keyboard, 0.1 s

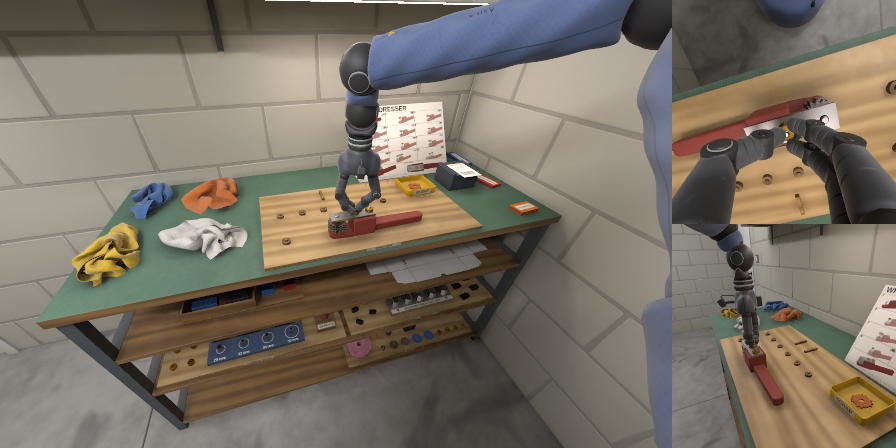R 59 408 628, 0 100 1, -100 0 7, 0, tips 0 -9 172, 15 13 177, -15 14 177. Camera 512, 0 60 80, 100 0 0

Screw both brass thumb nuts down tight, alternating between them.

> e10
